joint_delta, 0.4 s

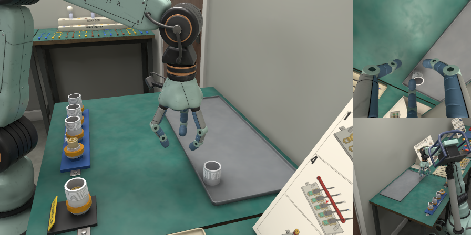R joints 25 -4 100 7 71 -31, 393 -150 96, 0 1 -100, 100 9 0, 53, tips 0 -35 147, 30 17 146, -30 18 147. Torso joints 23. Base. Camera 237 -691 444, 23 86 -46, 97 -26 0

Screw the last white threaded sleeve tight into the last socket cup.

R519605388502507171501t500501500i500500500m500500500 B500500500
